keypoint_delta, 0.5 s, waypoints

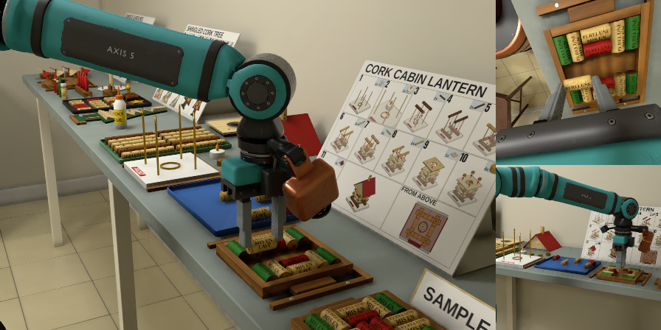R 20 368 792, 0 100 1, 89 0 46, 43. Camera 431, 0 31 95, 100 0 0

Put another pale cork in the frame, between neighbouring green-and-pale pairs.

R500513498504500500496500496
